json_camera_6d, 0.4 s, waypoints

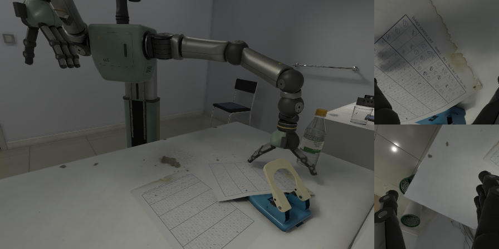R -395 -183 541, -5 94 34, 96 14 -24, 126, tips 0 -75 145, 23 74 147, 0 74 147, -23 74 147. L 339 160 696, -2 96 28, 85 16 -49, 126, tips 0 103 125, 23 -100 130, 0 -101 129, -23 -102 128. Camera 1206, 5 -94 -34
{"right": {"position": [-0.395, -0.183, 0.541], "rotation": [0.272, -0.318, 0.908, 0.961, 0.138, -0.239], "gripper": 0.126, "thumb": [0.000, -0.075, 0.145], "index": [0.023, 0.074, 0.147], "middle": [0.000, 0.074, 0.147], "ring": [-0.023, 0.074, 0.147]}, "left": {"position": [0.339, 0.160, 0.696], "rotation": [0.519, -0.224, 0.825, 0.855, 0.162, -0.493], "gripper": 0.126, "thumb": [0.000, 0.103, 0.125], "index": [0.023, -0.100, 0.130], "middle": [0.000, -0.101, 0.129], "ring": [-0.023, -0.102, 0.128]}}

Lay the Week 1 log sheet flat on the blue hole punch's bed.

{"right": {"position": [-0.395, -0.183, 0.541], "rotation": [0.271, -0.319, 0.908, 0.961, 0.139, -0.238], "gripper": 0.126, "thumb": [0.000, -0.075, 0.145], "index": [0.023, 0.074, 0.147], "middle": [0.000, 0.074, 0.147], "ring": [-0.023, 0.074, 0.147]}, "left": {"position": [0.353, 0.178, 0.708], "rotation": [0.631, -0.213, 0.746, 0.776, 0.183, -0.604], "gripper": 0.126, "thumb": [0.000, 0.103, 0.124], "index": [0.023, -0.102, 0.128], "middle": [0.000, -0.103, 0.128], "ring": [-0.023, -0.101, 0.129]}}
